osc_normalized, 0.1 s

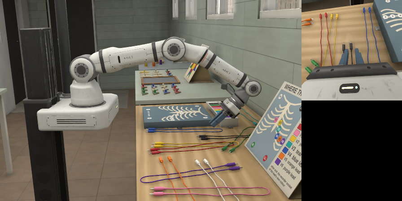R 622 -28 863, -72 -7 -69, -9 100 0, 20. Base. Camera 464 -1461 1312, -8 97 -23, 100 7 -3

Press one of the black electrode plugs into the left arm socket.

[-0.070, -0.013, -0.057, 0.000, 0.000, 0.000, 0.64, 0.000, 0.000, 0.000]
